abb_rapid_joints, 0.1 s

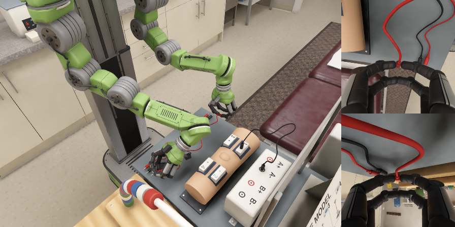R joints -23 6 53 20 25 -151 104, 448 -193 777, -28 -73 -63, 92 -38 3, 6, tips 19 -12 129, 18 11 131, -18 6 130, -18 -6 130. L joints 1 -27 75 57 44 -127 50, 477 209 813, 6 2 -100, -99 -10 -7, 7, tips 18 12 130, 18 -11 130, -18 -7 130, -18 5 131. Torso joints 670. Base. Camera 870 -447 1566, -54 47 -70, 71 70 -7
T_ROB_R: MoveAbsJ [-23.1,6.0,52.8,19.9,24.8,-150.7,104.3], vmax, fine, tool0;
T_ROB_R: g_MoveTo 6.4;
T_ROB_R: Set_thumb [18.6,-11.8,129.5];
T_ROB_R: Set_index [18.4,10.6,130.6];
T_ROB_R: Set_middle [-18.4,5.6,129.6];
T_ROB_R: Set_ring [-18.4,-6.0,129.5];
T_ROB_L: MoveAbsJ [0.8,-26.9,75.0,57.1,43.6,-126.5,49.7], vmax, fine, tool0;
T_ROB_L: g_MoveTo 7.2;
T_ROB_L: Set_thumb [18.4,12.0,130.2];
T_ROB_L: Set_index [18.4,-11.2,130.2];
T_ROB_L: Set_middle [-18.4,-6.6,130.2];
T_ROB_L: Set_ring [-18.4,4.7,130.7];
Set_torso [669.8];
Set_base [0.0,0.0,0.0];

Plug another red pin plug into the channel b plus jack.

T_ROB_R: MoveAbsJ [-21.4,-6.4,66.9,29.0,27.1,-149.0,101.9], vmax, fine, tool0;
T_ROB_R: g_MoveTo 0.0;
T_ROB_R: Set_thumb [18.5,-2.8,124.2];
T_ROB_R: Set_index [18.4,-5.1,120.9];
T_ROB_R: Set_middle [-18.4,-8.4,120.6];
T_ROB_R: Set_ring [-18.4,8.0,120.5];
T_ROB_L: MoveAbsJ [-0.1,-30.5,76.2,63.2,42.4,-123.2,58.9], vmax, fine, tool0;
T_ROB_L: g_MoveTo 0.0;
T_ROB_L: Set_thumb [18.4,8.7,129.1];
T_ROB_L: Set_index [18.4,-3.8,125.7];
T_ROB_L: Set_middle [-18.4,0.8,126.7];
T_ROB_L: Set_ring [-18.4,-3.3,126.1];
Set_torso [673.3];
Set_base [-0.1,0.2,0.0];
